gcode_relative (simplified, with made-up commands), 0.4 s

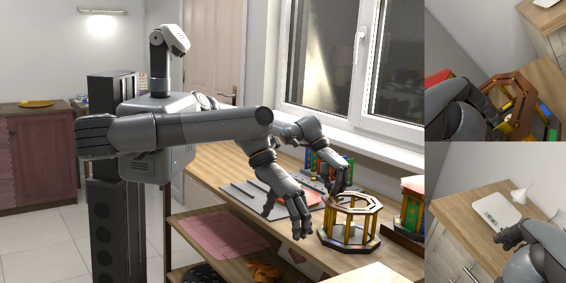R 500 -328 227, 0 0 -100, 85 -53 0, 96, tips 17 -13 122, 29 106 123, 6 107 125, -18 107 121. L 597 110 150, 6 -8 -100, -89 45 -9, 0, tips 17 -39 123, 24 -55 125, 6 -55 124, -14 -43 56. Base. Camera 601 -1248 665, -28 92 -27, 96 29 2

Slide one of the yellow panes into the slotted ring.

T2 G91 G1 X-0.2 Y0.7 Z0.1 A0.0 B0.0 C0.0 S15.8
T2 M100 (thumb) -0.1 8.8 0.0
T2 M100 (index) 1.3 -10.1 -0.3
T2 M100 (middle) 0.0 -8.7 0.3
T2 M100 (ring) -0.2 0.6 3.1
